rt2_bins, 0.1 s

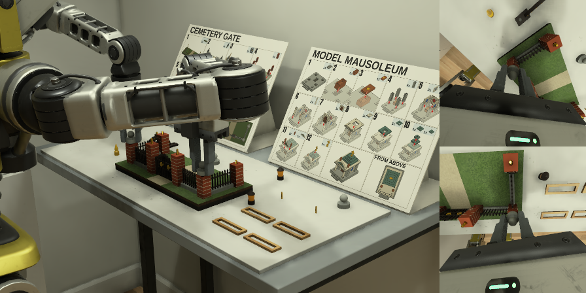R 369 -172 90, 0 0 -100, 19 -98 0, 24. L 369 108 90, 0 0 -100, 67 -74 0, 25. Base. Camera -445 -1271 618, 58 74 -33, 78 -63 -3

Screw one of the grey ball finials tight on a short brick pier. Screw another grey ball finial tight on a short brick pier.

0 128 128 128 128 128 83 255 128 128 128 128 128 83 254 128 128 128
